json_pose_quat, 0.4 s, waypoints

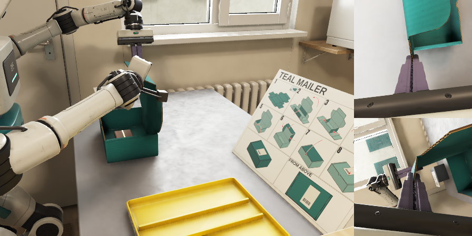R 505 -113 250, 35 92 -17, -46 1 -89, 2. L 547 116 192, -1 -31 -95, -100 2 0, 2. Base. Camera 317 -999 500, 30 87 -39, 95 -32 0
{"right": {"position": [0.505, -0.113, 0.250], "rotation": [0.645, -0.702, 0.301, 0.025], "gripper": 0.002}, "left": {"position": [0.547, 0.116, 0.192], "rotation": [0.114, 0.692, -0.705, 0.109], "gripper": 0.002}, "base": [0.000, 0.000, 0.000]}

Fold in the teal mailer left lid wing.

{"right": {"position": [0.502, -0.114, 0.231], "rotation": [0.691, -0.694, 0.158, -0.124], "gripper": 0.000}, "left": {"position": [0.546, 0.115, 0.192], "rotation": [0.113, 0.691, -0.707, 0.101], "gripper": 0.000}}
